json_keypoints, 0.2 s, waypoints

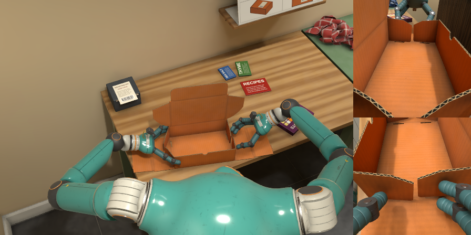R 499 -74 49, -19 77 -61, 97 25 1, 61, tips 0 -39 146, 12 40 146, -12 38 146. L 444 166 55, 23 -93 -28, -97 -24 -1, 126, tips 0 84 140, 12 -87 138, -12 -86 139. Base. Camera -506 47 1364, 64 7 -77, 9 -100 -2
{"right": {"points": [521.2, -166.4, 122.3, 459.7, -84.0, 48.4, 537.7, -64.3, 49.4], "thumb": [0.0, -38.8, 145.6], "index": [11.5, 39.7, 146.2], "middle": [-11.5, 37.9, 146.4]}, "left": {"points": [416.3, 277.9, 88.8, 372.8, 148.9, 54.1, 514.8, 183.5, 55.2], "thumb": [0.0, 83.6, 139.9], "index": [11.5, -87.2, 137.8], "middle": [-11.5, -85.9, 138.7]}, "base": [0.0, 0.0, 0.000]}

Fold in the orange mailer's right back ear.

{"right": {"points": [525.5, -189.2, 125.0, 464.2, -107.1, 51.5, 539.1, -87.0, 52.4], "thumb": [0.0, -38.8, 145.7], "index": [11.5, 32.8, 146.4], "middle": [-11.5, 37.5, 147.0]}, "left": {"points": [417.2, 274.0, 88.5, 375.3, 144.5, 53.8, 516.8, 180.7, 54.8], "thumb": [0.0, 71.5, 145.8], "index": [11.5, -83.1, 140.2], "middle": [-11.5, -79.1, 142.0]}, "base": [-0.1, 0.2, 0.000]}
